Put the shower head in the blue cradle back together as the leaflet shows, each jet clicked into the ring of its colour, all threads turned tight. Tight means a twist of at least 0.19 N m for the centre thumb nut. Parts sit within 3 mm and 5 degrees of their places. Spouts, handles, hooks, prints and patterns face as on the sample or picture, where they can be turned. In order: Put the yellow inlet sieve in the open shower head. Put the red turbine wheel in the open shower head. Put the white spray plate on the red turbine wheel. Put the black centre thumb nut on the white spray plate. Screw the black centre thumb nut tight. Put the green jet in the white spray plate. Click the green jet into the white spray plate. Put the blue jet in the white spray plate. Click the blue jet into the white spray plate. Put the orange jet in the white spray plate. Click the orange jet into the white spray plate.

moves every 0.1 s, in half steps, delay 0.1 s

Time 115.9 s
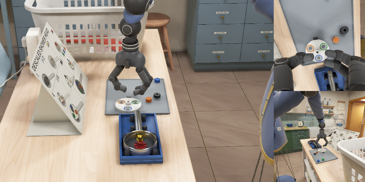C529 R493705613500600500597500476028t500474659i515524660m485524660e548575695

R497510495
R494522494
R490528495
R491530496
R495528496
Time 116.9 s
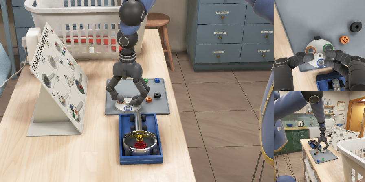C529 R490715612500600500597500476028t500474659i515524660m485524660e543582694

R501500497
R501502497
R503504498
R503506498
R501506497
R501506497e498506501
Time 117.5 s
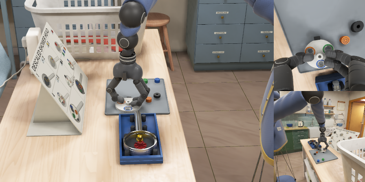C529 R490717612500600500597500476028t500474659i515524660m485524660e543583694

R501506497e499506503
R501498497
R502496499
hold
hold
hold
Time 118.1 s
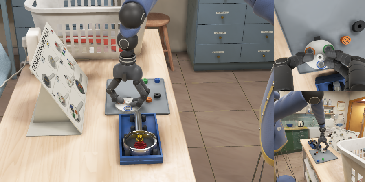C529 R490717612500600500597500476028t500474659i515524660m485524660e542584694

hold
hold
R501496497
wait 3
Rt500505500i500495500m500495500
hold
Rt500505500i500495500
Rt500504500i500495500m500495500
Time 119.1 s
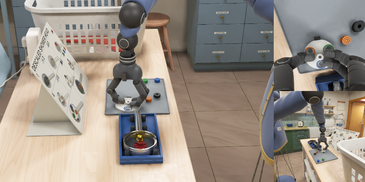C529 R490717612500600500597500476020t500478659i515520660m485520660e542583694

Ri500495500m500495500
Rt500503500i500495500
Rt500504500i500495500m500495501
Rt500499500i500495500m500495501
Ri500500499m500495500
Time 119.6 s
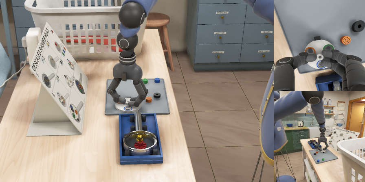C529 R490717612500600500597500476011t500482659i515515661m485514660e542583694

Rt500502498i500498498m500500498
Rt500505497i500498498m500500498
Rt500505498
R502492499t500503499
R503482498
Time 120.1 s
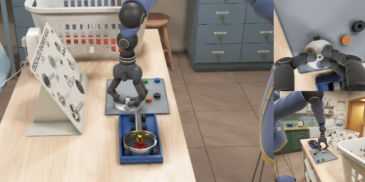C529 R490717612500600500597500476010t500482658i515514660m485514660e542583694

R502468496500506500500t500503499m500498499
R502452492500520500500i500497499
R504434483500536500500m500497499
R505422471500548500500t500504499i500496499
R508432452500558500500t500504498i500496498e497470481
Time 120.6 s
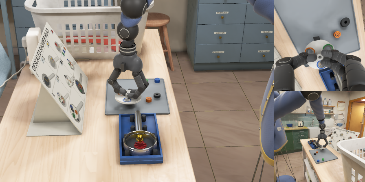C529 R490705610500600500591500458010t500482659i515514660m485514660e545579694

R510456437500562500500t500505498m500496498e480484468
R509476421500562500500i500496498e466496457
R512490410499562498500i500495498m500495498e456504449
R514494402499564498500e450508444
R513496397498564501500e449510438
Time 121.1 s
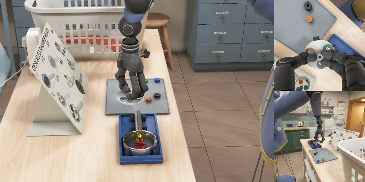C529 R493697590500600500553500415009t500483659i515513660m485514660e539574684

R515498396498564501500e450512435
R515498401500562500500e451514434
R513498412499554498500e458516441
R511498427497544499500e473502449
R509498450498532501500e488482458
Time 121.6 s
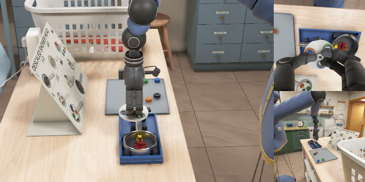C529 R496697565500600500500500400008t500483659i515513660m485514660e525576665

R506496465498522501500e497478469
R505496478498514501500e499488484
R503496486500508500500e498496494
R502498492t500503499i500496498m500497498e497502499
Re498506504
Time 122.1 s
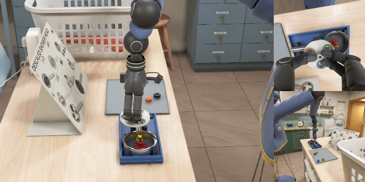C529 R497696558500600500484500401008t500483659i515513660m485514660e523571656

hold
hold
hold
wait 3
R504500488500502500500
R508502476
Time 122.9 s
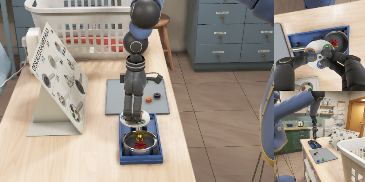C529 R497697557500600500484500401009t500482659i515513660m485514660e523572656

R512504459500502500500
R514504447500504500500e481504458
R515506441500506500500e480504453
R515506445500506500500
R512508462
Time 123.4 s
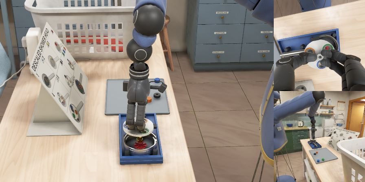C529 R501698545500600500480500402009t500482659i515513660m485514660e519573646

R506508480
R504506491
hold
hold
hold
hold
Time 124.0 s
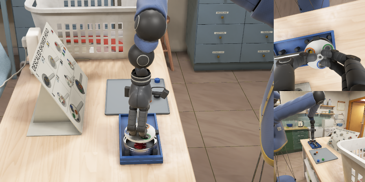C529 R501700541500600500480500402009t500482659i515513660m485514660e517574642

R502502496
R502508496
R502510499
R502508499
R501506497
R501508497
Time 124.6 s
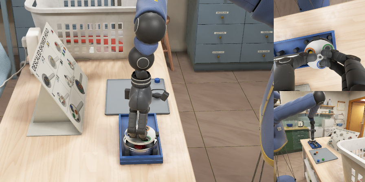C529 R502702541500600500480500402009t500482659i515513660m485514660e516576642

R501508497
R502508499
R502508499
R502510499t500503499i500495497m500496498
R502510496
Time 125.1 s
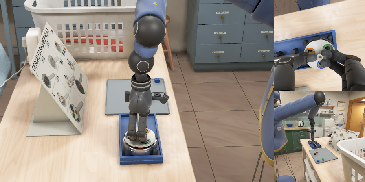C529 R501705541500600500480500402009t500482659i515513660m485514660e515578641

R502508496
R501508497
R502508499
R502508499
hold
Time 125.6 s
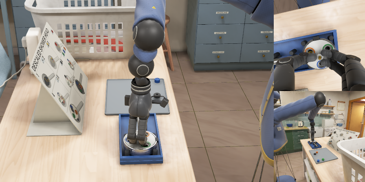C529 R502708541500600500480500402009t500482659i515513660m485514660e514580641

R501498497
Rt500504498m500496498
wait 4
Rt500503499i500496498m500497498
Rt500501499i500499499m500499499
Rt500499500i500501500m500501500
Rt500498500i500502500m500502500
Rt500497500i500503500m500504500
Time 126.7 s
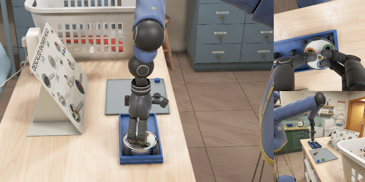C529 R501708541500600500480500402010t500481659i515513660m485514660e514580641

Rt500496500i500504500m500505500
Rt500489500i500513500m500512500
Rt500491500i500513500m500511500
hold
Rm500504500
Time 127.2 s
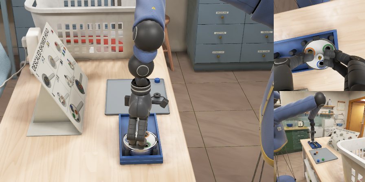C529 R501708541500600500480500402030t500472659i515524660m485524660e514580641

hold
hold
R502496499
R502488499
R502478499
R504462502501494502500
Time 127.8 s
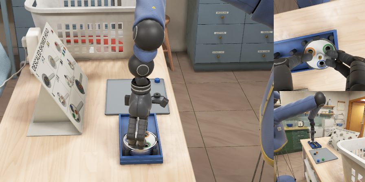C529 R501707541500600500480500402037t500470659i515529660m485528660e514580641

R505452511501486502500
R510458539500474500500
R514470567500460500500e536474569
R519484590500450500500e544478586
R522492602502446499500e549484592
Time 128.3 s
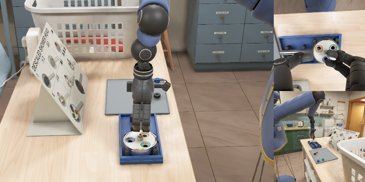C529 R503698550499600499499499400037t500470659i515529660m485528660e521572651

R522498607502444499500e552492595
R523498604502444499500e557496594
R521498605502446499500e561498594
R522498607503446501500e565500592
R523498608503446501500e569502591
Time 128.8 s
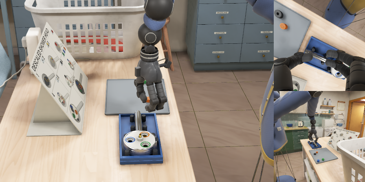C529 R509697579500600499549499413037t500470659i515529660m485528660e536569676

R522498607503446501500e573506586
R523500604502446499500e578510586
R523502604502446499500e580514582
R522512602503442501500e577518577
R520526596503440501500
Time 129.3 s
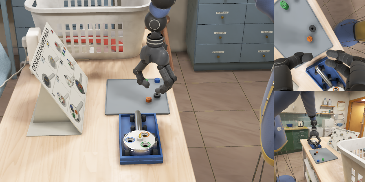C529 R515698609500600499585500448037t500470659i515529660m485528660e557571701

R516536578504450500500
R511542555504460500500
R507538531503472501500
R506526517500482500500
R504514510501490502500
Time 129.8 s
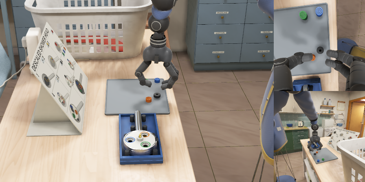C529 R518708628500600499599500488037t500470659i515529660m485528660e568579714

R502506503503494501500
R502502499
hold
hold
hold
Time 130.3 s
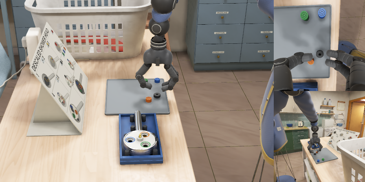C529 R518710630500600500600500494037t500470659i515529660m485528660e569581715

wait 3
R501504494500496500500
R502510492500492500500
R502516492500488500500e492508498
R502520492500488500500
R502520492
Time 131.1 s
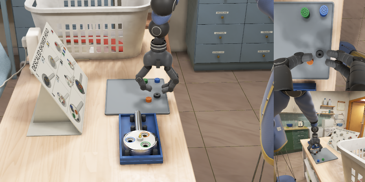C529 R519713629500600500600500499037t500470659i515529660m485528660e567582714

R501518494500498500500
R501514497
R502512499
R502506499
hold
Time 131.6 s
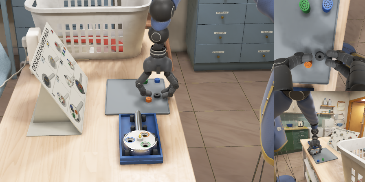C529 R519718628500600500600500502037t500470659i515529660m485528660e564585714

hold
Rt500507500i500496500m500496500
Rt500508500i500495500m500495500
Rm500495500
Ri500495500m500495500
Ri500495500m500495500
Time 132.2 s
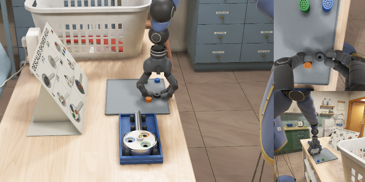C529 R519718628500600500600500502026t500477659i515525660m485524660e564585714

Rt500501499m500495500
Rt500503499i500495500m500495500
Rt500499500i500495501m500498500
Ri500495500m500501500
Rt500501499i500500499m500498499
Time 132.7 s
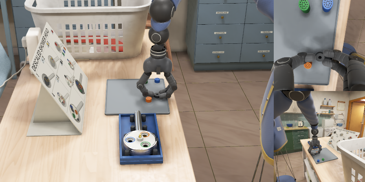C529 R519718628500600500600500502019t500478659i515519660m485519660e564585714

Rt500505497i500500498m500496498
Rt500504498m500497499
R501496497
R501486497
R501476497500496500500t500503499i500498500m500497499
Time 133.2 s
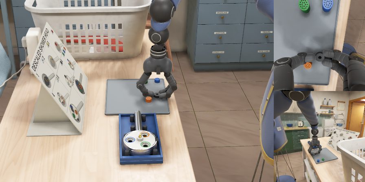C529 R518718628500600500600500502018t500478658i515519659m485518660e564585714

R501458494500482500500
R501444490500464500500t500504498i500497499m500496498e519464497
R500434481500448500500i500496499e516454488
R496432472500438500500t500505498m500495498e508458483
R492446458500434500500i500496498e491464475
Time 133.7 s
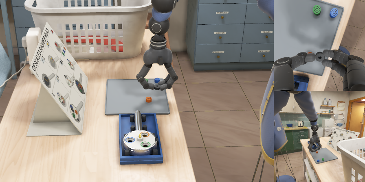C529 R518707626500600499596500527017t500479658i515518660m485518660e568577712

R490466447500434500500t500506498i500496498m500495498e475470464
R489480438502434499500i500495498
R488488432500434500500
R486494426500434500500
R487496423500434500500e448486443
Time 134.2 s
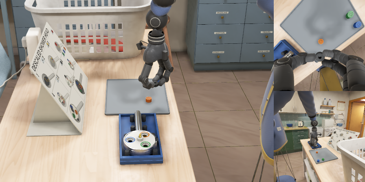C529 R515698612500600500562500578016t500479658i515518660m485518660e559568701

R488498420500434500500e448484440
R487496419498434501500e453488440
R487498419498434501500
R486498421498434501500
R486496421501434502500
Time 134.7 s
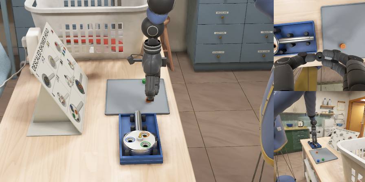C529 R511698591500600500504500600016t500479658i515518660m485518660e545563683

R488496420501434502500e459488431
R487496419500434500500e464488431
R487498419498434501500e466492434
R486498421498434501500e467496433
R486496421500434500500e471494431
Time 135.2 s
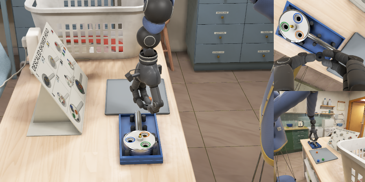C529 R507698570500600500445500583016t500479658i515518660m485518660e533560662

R485496420500436500500e473494427
R488496420500436500500e477492429
R488498428498440501500e481494436
R489498438498448501500
R493498455498462501500
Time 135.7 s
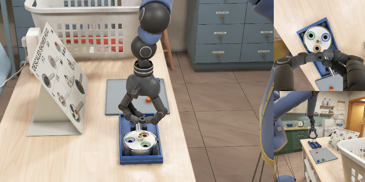C529 R503698549500600500407500537016t500479658i515518660m485518660e527557641

R495498470500476500500
R500498481500484500500
R500498486498490501500
hold
hold
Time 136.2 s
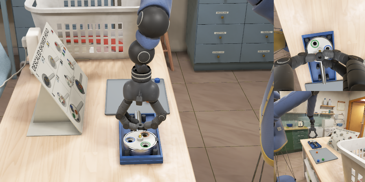C529 R502697541500600500401500514016t500479658i515518660m485518660e525556634

hold
hold
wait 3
R501506497503500501500
R502514496
R502516496
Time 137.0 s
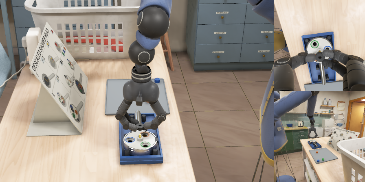C529 R502698541500600500401500514016t500479658i515518660m485518660e525556634

R502514496
hold
hold
hold
R502500499
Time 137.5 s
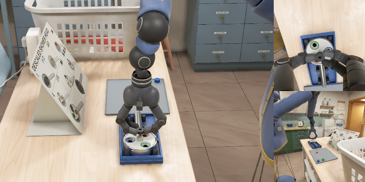C529 R502701541500600500401500514016t500479658i515518660m485518660e523558632

R502504499t500505498i500494497
R501506497500498500500
R501506497
R501506497
R503506498t500504499i500497498m500497499
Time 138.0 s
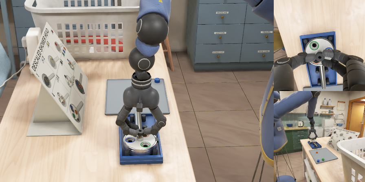C529 R502703541500600500401500513016t500479658i515517659m485517660e523559632

R503506498
R501506497
R501504497
hold
R501498497t500504498i500495498m500496499
hold
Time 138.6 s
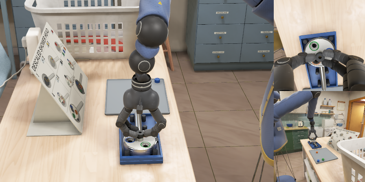C529 R502704541500600500401500513016t500479658i515518659m485518660e522560632

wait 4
R502498499500512500500
R502498499500528500500
R501500497501556502500
R501500497501584502500t500503499i500496498m500497499
R501498497500598500500t500504499m500496499e487530513
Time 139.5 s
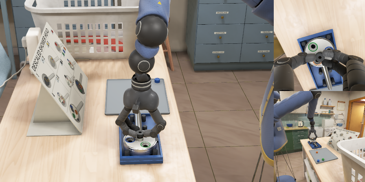C529 R502704541500600500406500535016t500479658i515518660m485518660e521562633

R501498497498600501500
R501500497499598503500t500505498i500495497m500495498
R501500497500596500500e489528512
R501498497500596500500
R502498499500596500500
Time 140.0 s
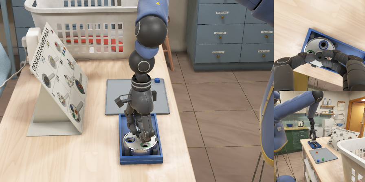C529 R501704541500600500471500596016t500479658i515518660m485517660e518570637

R502498499499594503500
R502498499501594502500e490524511
R501498497500596500500
R501498497500596500500
R500498500501594502500e492524510
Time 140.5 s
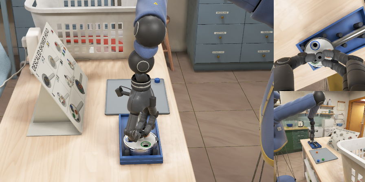C529 R501704541500600500557500582016t500479658i515518660m485517660e515577640

R501498497501594502500
R502498499501594502500e494522509
R502498499500596500500
R502498499500596500500e493524511
R502498499500594500500
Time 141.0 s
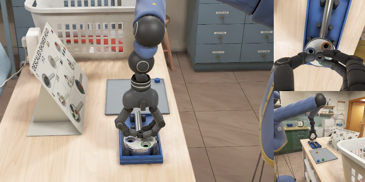C529 R501704541500600501600500507016t500479658i515518660m485517660e513583642

R501498497501594502500
R502498499501596502500e494524509
R503498498498594501500
R503498498498590501500e496520509
R502498496500588500500e502492499
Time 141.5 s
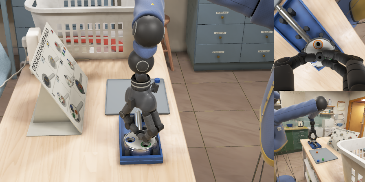C529 R501704541500600501568501427016t500479658i515518660m485517660e512589644

R502498496500588500500e506476494
R502498496500586500500
R503498498500588500500e497514507
R502498499498592501500
R502498499498594501500e496520509
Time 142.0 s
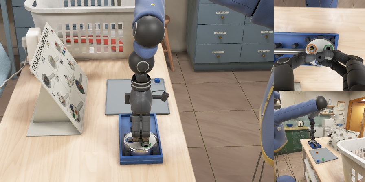C529 R502704541500600501492501400016t500479658i515517660m485517660e512588644

R503498498498592501500e504488500
R502498496500590500500e506478494
R504498495500590500500
R502498496498592501500e495522508
R502498499498576501500
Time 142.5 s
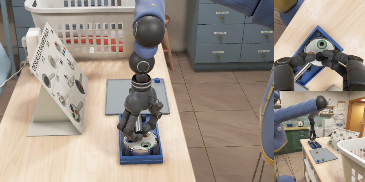C529 R502704541500600501419501441016t500479658i515517659m485517660e512588643

R502498499500540500500
hold
hold
Rt500504499i500496498m500497499e504486500
R501498497500494500500t500501499i500499499m500499499e508468495
